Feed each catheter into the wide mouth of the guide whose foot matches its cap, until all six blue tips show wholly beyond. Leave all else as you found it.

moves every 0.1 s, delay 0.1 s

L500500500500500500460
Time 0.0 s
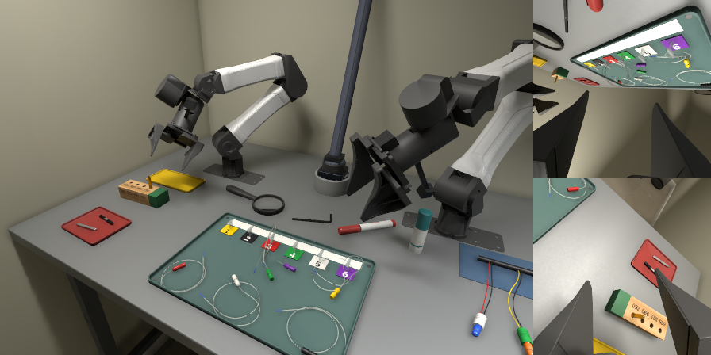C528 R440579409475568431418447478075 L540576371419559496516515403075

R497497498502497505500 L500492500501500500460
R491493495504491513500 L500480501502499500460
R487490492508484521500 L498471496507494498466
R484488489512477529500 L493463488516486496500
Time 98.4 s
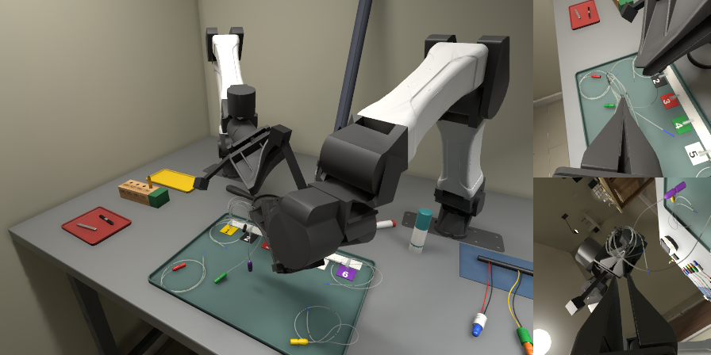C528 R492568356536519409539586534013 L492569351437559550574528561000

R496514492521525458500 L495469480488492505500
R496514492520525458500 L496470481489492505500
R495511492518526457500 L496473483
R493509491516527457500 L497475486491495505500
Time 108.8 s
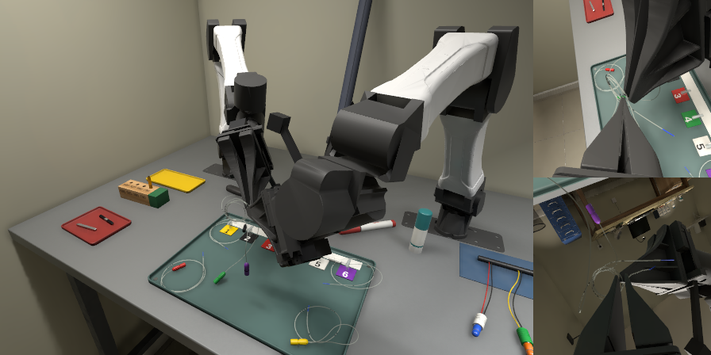C528 R490571346497530405597478490008 L491565347434563541570533563000

hold
hold
hold
R501499501
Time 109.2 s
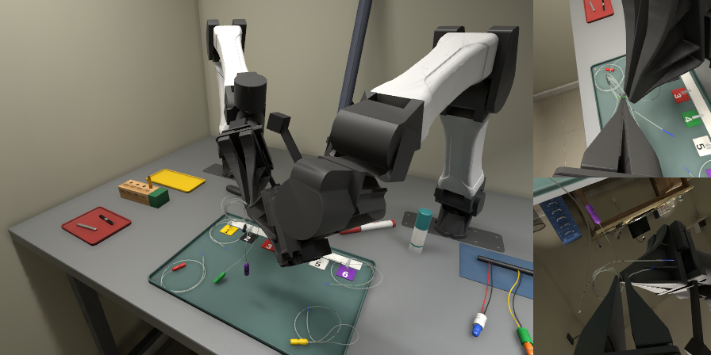C528 R490571346497530405597478490008 L491565347434563541570533563000

R503500506500499500500
R504501509
R503501510500499500500
R503501510
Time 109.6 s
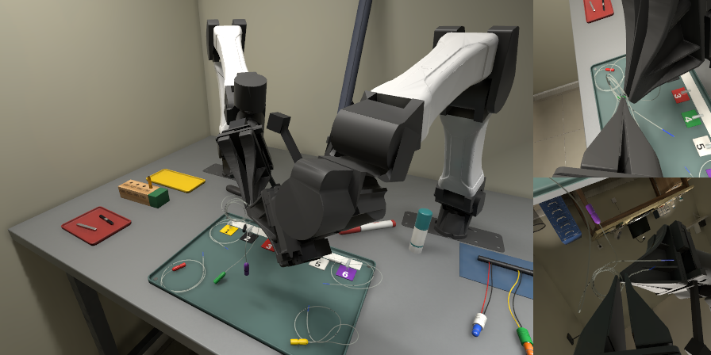C528 R490571346497529404597478490008 L491565347434563541570533563000

hold
hold
R501497506
hold
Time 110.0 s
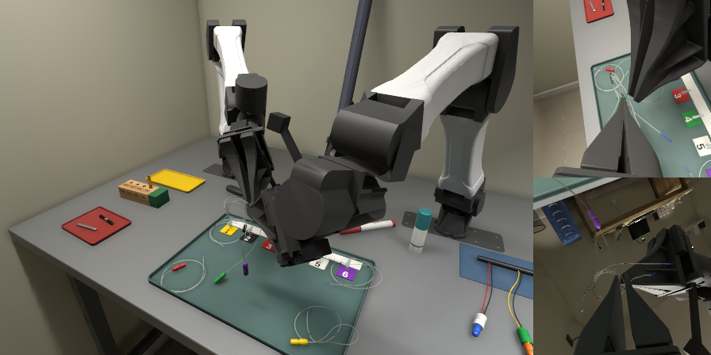C528 R491572347498530405597478491008 L491565347434563541570533563000

hold
hold
hold
hold
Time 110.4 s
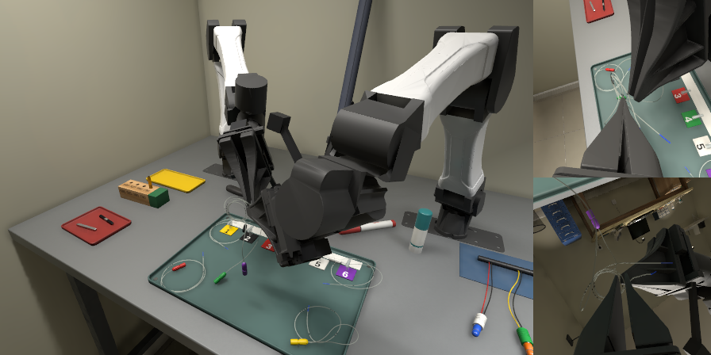C528 R491572347498530405597478491008 L491565347434563541570533563000

hold
hold
R499507506503501506500
R497514507505502511500
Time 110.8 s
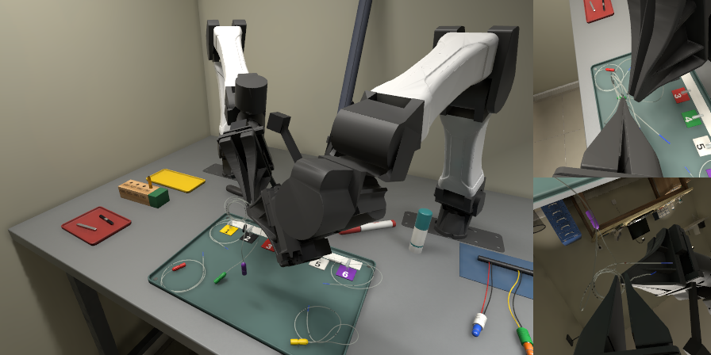C528 R491572347498530405597478491008 L491565347434563541570533563000

R497511504504503514500
R497505501503504516500
R496504500502505517500
R496504500502505518500
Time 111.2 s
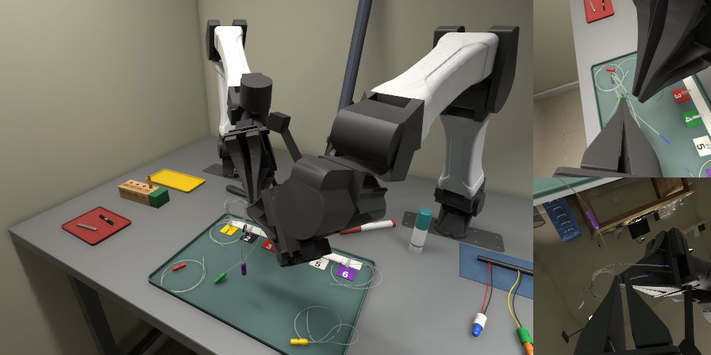C528 R492572348496530405598484491008 L491565347434563541570533563000

R497499498500505517500
R497493495498505516500
R497491494497505515500
R496490492497505514500
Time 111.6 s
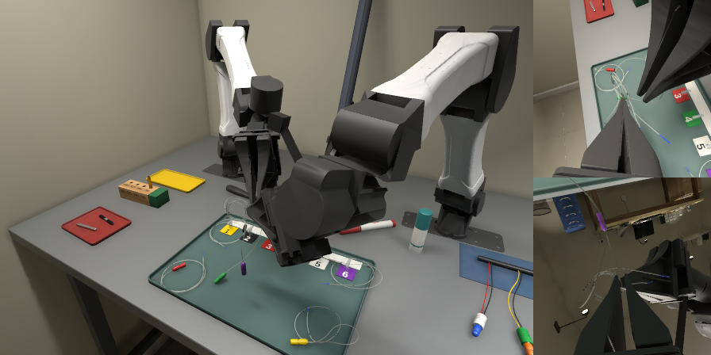C528 R492573349490530405599497488008 L491565347434563541570533563000

R494490490497505511500
R491490487
R493494487499502505500
R497498489501499503500
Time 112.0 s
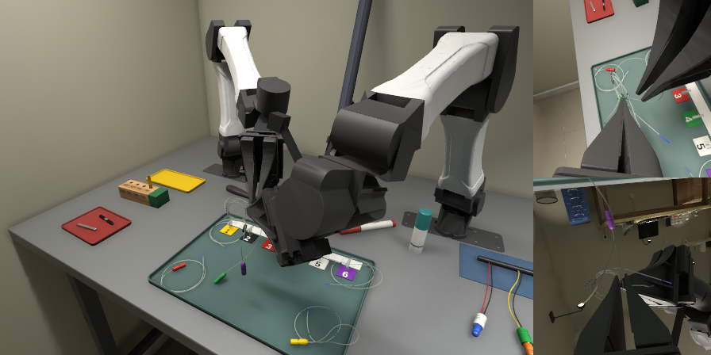C528 R491573349484530406599507486008 L491565347434563541570533563000

R499499490
R500500492
hold
hold
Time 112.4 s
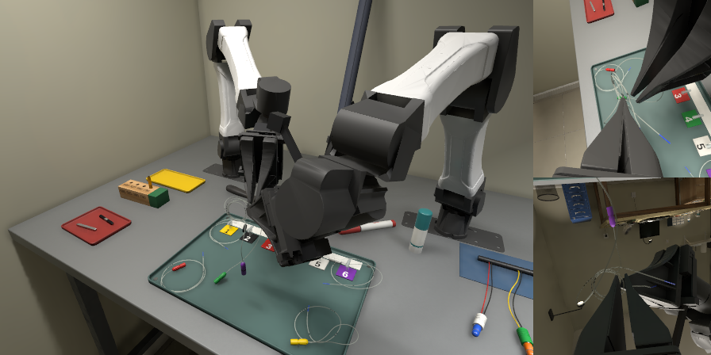C528 R490573347483529406598509485008 L491565347434563540570533563000

R501500495
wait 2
R499498493500500501500
R498497491499501500500
R497497490
R497497490499502500500
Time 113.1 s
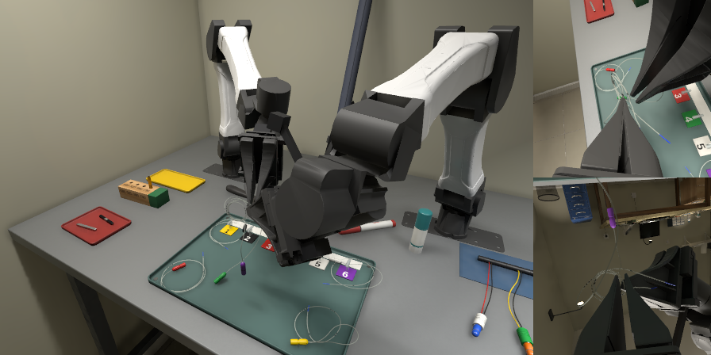C528 R490573347483530406598509485008 L491565347434563540570533563000

R497496489
R498496489
hold
hold
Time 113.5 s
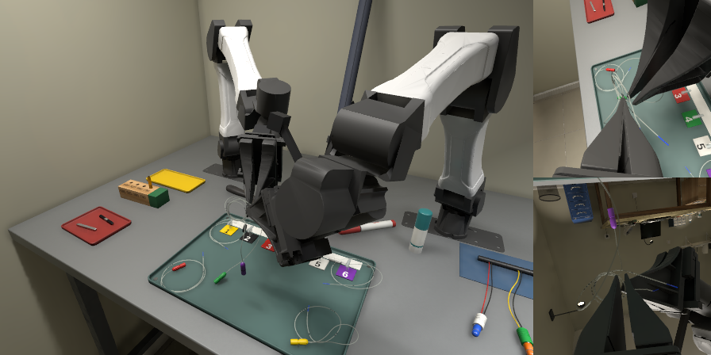C528 R490573346482530406598509484008 L491565347434563540570534563000

hold
hold
hold
hold
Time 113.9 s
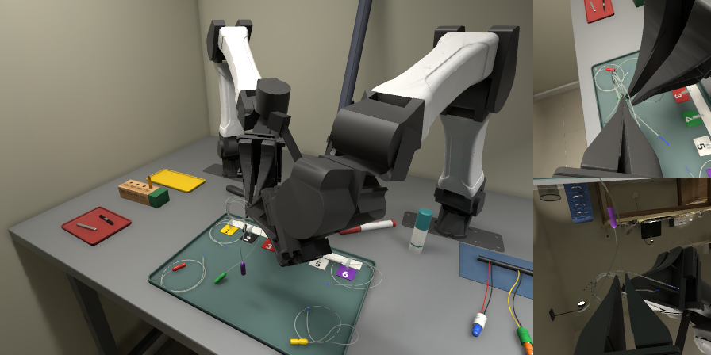C528 R489573346482530406598509484008 L491564347434563540570534563000

hold
hold
R499497492
hold
hold
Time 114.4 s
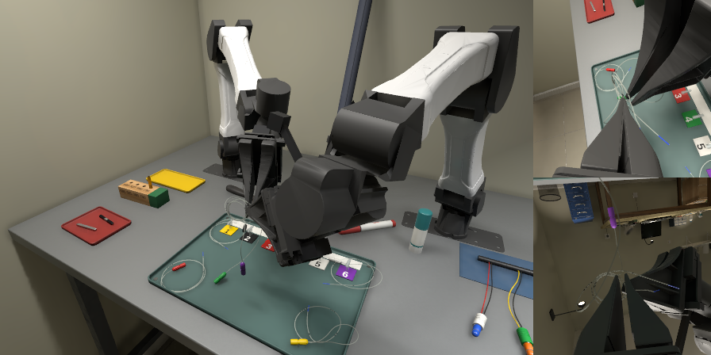C528 R489573346482530406598509484008 L491564347434563540570534563000

R499496492
hold
R499495491
hold
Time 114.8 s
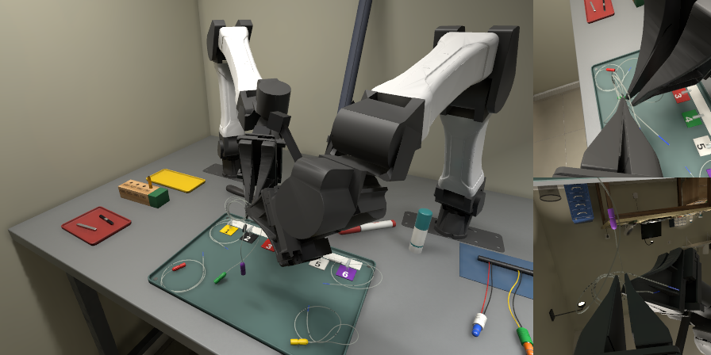C528 R489573346482530406598509484008 L491564347434563540570534563000

R499496491
hold
hold
hold
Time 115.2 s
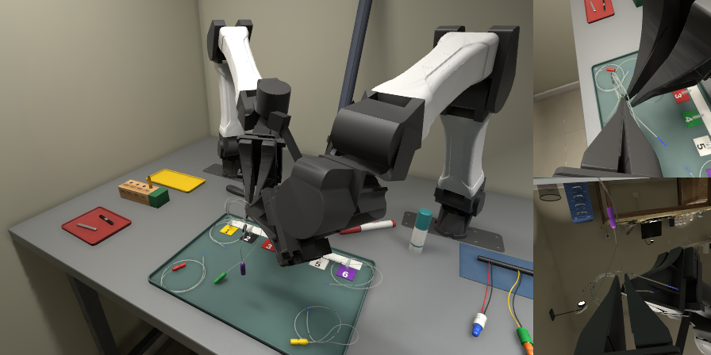C528 R489573345482530406598509484008 L491564347433563540570534563000

R499496493499501500497
hold
hold
R499497493
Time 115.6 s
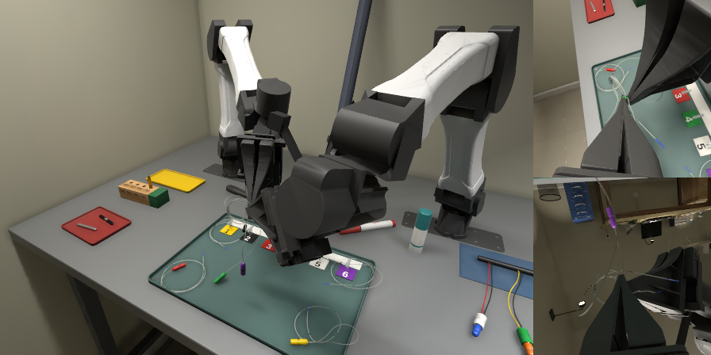C528 R490573345482530406598509484000 L491564347433563540570534563000

hold
hold
hold
hold
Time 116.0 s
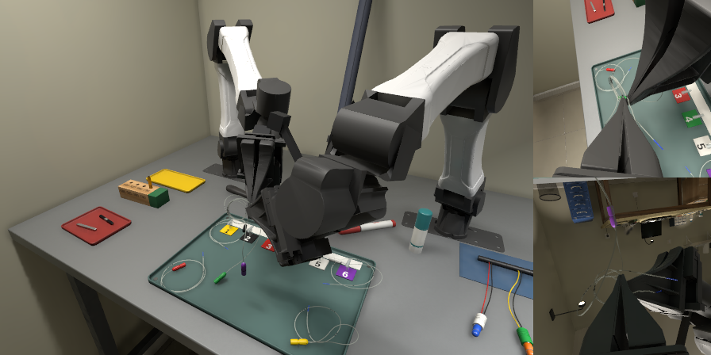C528 R490573345482530406598509484000 L491564347433563540570534563000

hold
hold
hold
hold
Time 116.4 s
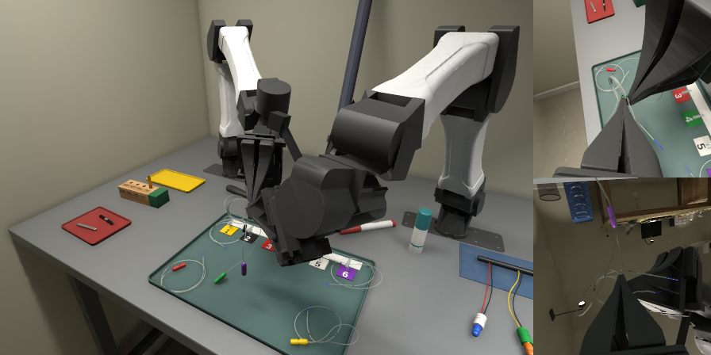C528 R490573345482530406598509484000 L491564347433563540570534563000

hold
hold
hold
hold
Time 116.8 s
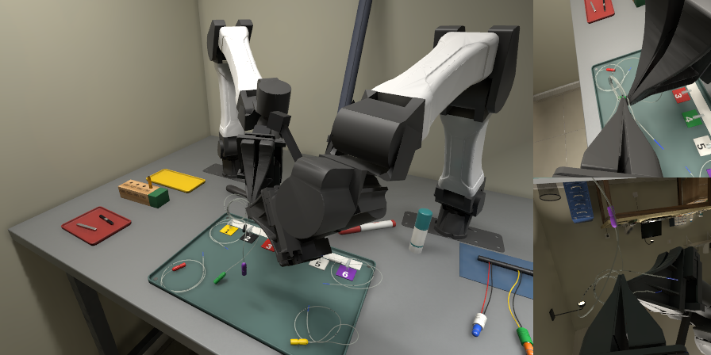C528 R490573345482530406598509484000 L491564347433563540570534563000

hold
hold
hold
hold
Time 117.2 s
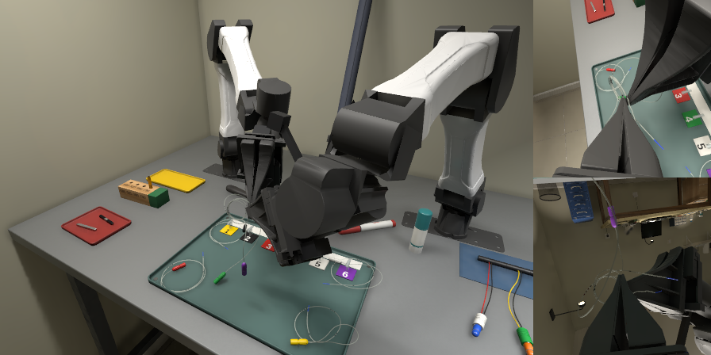C528 R490573345482530406598509484000 L491564347433563540570534563000

hold
hold
hold
hold
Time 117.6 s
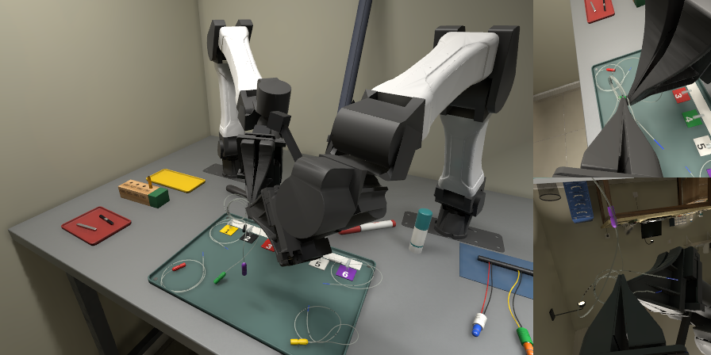C528 R490573345482530406598509484000 L491564347433563540570534563000

hold
hold
R499497495 L498485494496498504500
R499496498498498502500 L497497492499498500500
R499494502497495505500 L497508490502497496500
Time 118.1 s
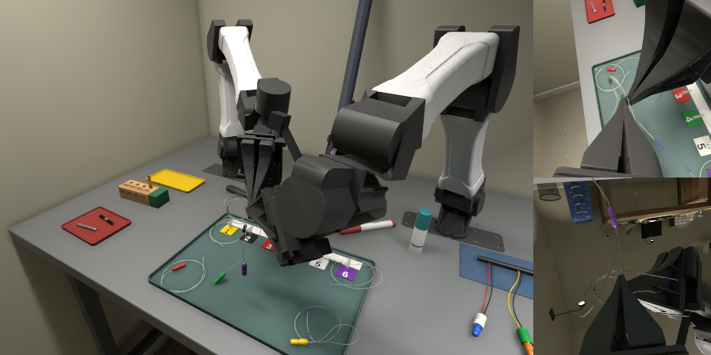C528 R490573345482530406598509484000 L491564347433563540570534563000

R498493505498492508500 L497511487503496495500
R498494507498489511500 L497512485504496494500
R497493509499486514500 L499514484505495492500
R496490507499484516500 L501512485505495492500
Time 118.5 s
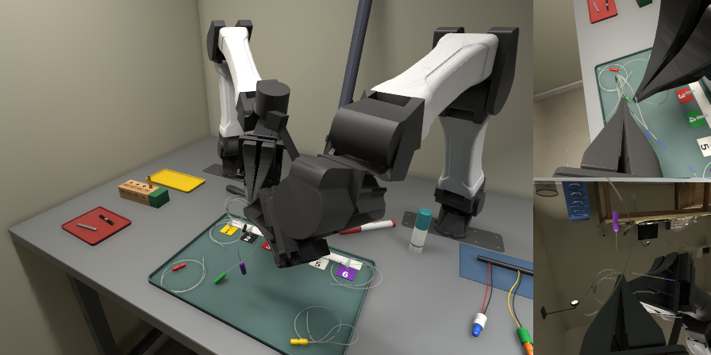C528 R489574346484530406598516489000 L490565345433563540570533564000

R495488506498481519500 L501509486504495492500
R495489505498479522500 L502507487503495492500
R495490506498477525500 L502507487503494492500
R495491505498475527500 L504509487504494491500
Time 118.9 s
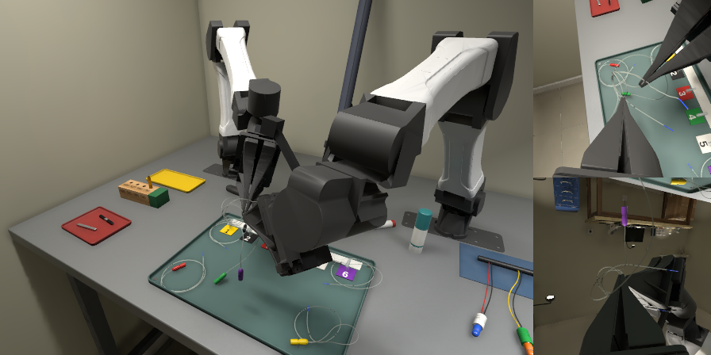C528 R487574348492530405595531502000 L490565343435564540569529566000

R496490505497473529500 L505510487504493490500
R496488504496472530500 L505510487504493490500
R496488504495471532500 L505509487504493490500
R496488503493471534500 L506508487504493490500
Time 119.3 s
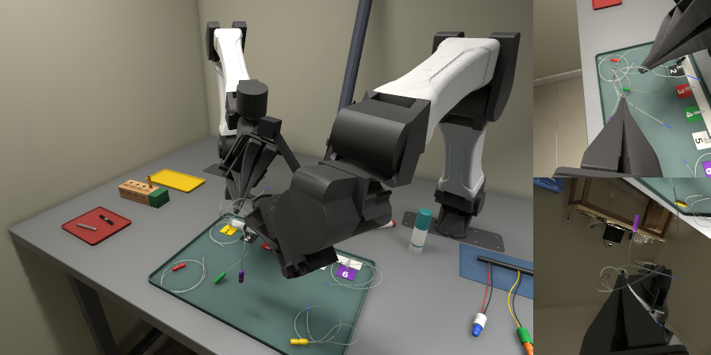C528 R484574349504531405582553521000 L491566341436567538568525569000

R495489502492470536500 L506509487504493490500
R495491502490470537500 L507507488504492490500
R496495500490470537500 L508497490502492492500
R497498499489470538500 L509486493500492494500
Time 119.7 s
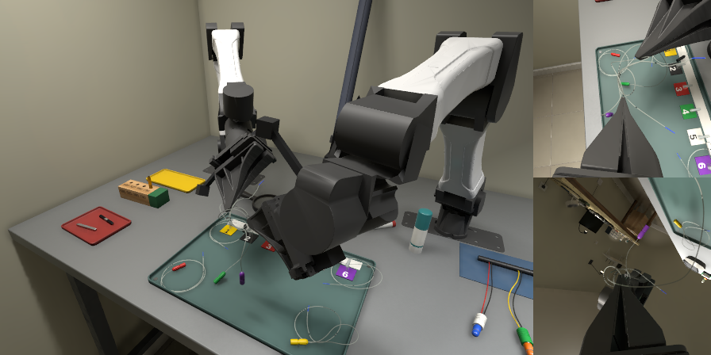C528 R481574350517532407557574536000 L492566339438569537566520572000

R498497497488470538500 L509483494499492495500
R498494496485471538500 L509481494499492495500
R499494495484473538500 L509480494499492495500
R500495495482474538500 L509480494499492495500
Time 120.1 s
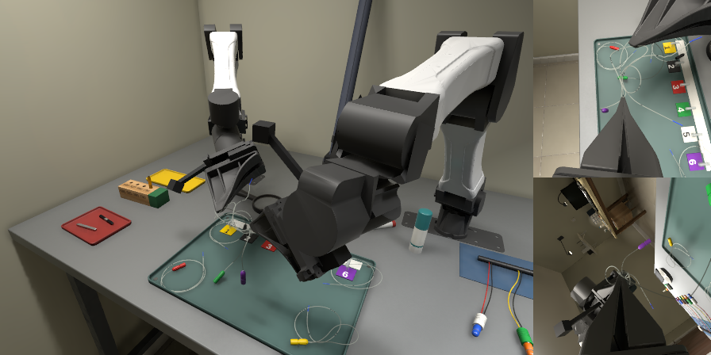C528 R478573349527532409521590538000 L494566339441572536563515576000

R501498494482477538500 L509480494498492496500
R501499493482479537500 L509481494498492496500
R502499495485484529500 L508481495
hold
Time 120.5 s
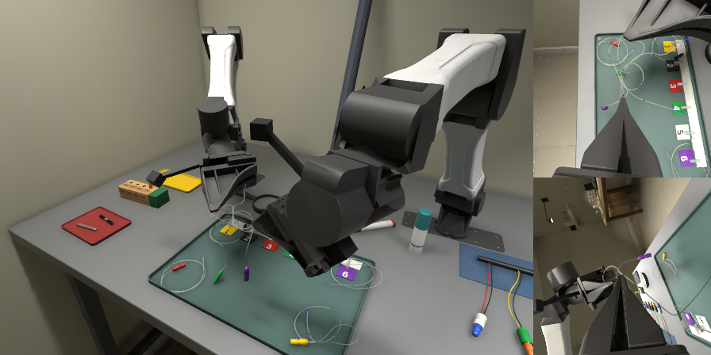C528 R476573347533530411485595527000 L495565338442574534560511579000

hold
R504498500
R502501500497496504500
R502504501
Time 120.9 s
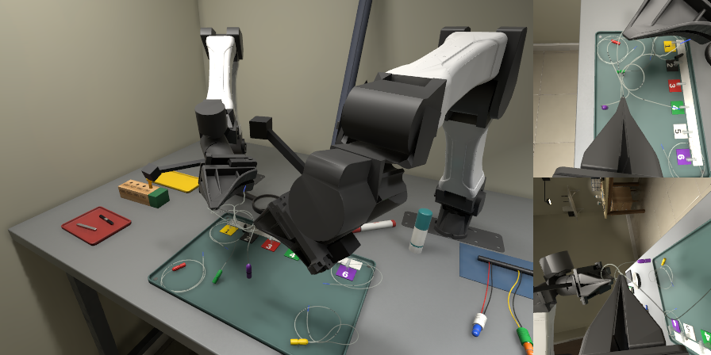C528 R477571347535528411473594518000 L495565338443575533559510580000

R501505501
hold
hold
R501494500501502495500 L505478500498499503500
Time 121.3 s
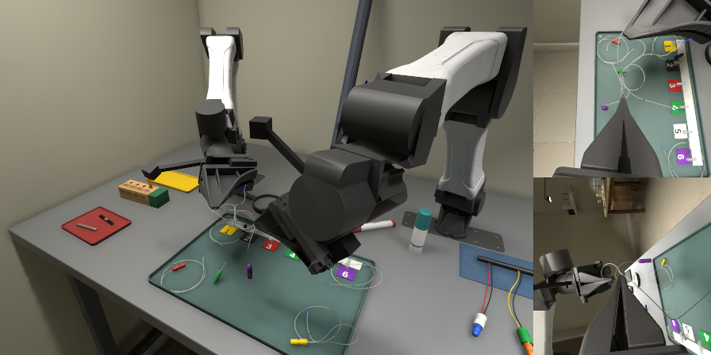C528 R477571347536527411472594517000 L495565338443575533559510580000

R501484499503506488500 L505472503498500506500
R502480498505509482500 L505467503499499506500
R502475498506511478500 L505464503499498506500
R502472497505512476500 L505464503
